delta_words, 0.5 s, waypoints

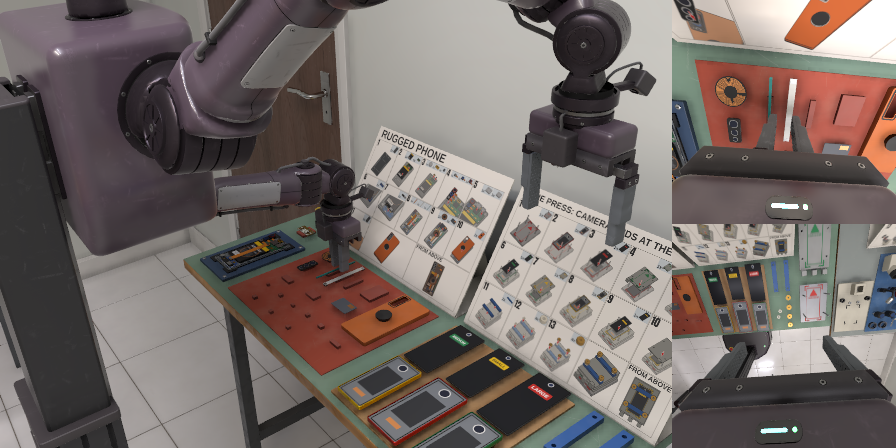R 255 386 722, 0 100 0, 57 0 -82, 110. L -36 796 1318, 0 100 0, 57 0 -82, 20. Base. Camera 838, -3 47 88, 100 6 0

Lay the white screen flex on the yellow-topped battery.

R left 1 tipaway 0 L right 8 up 1 near 5 tipaway 0 B500500500
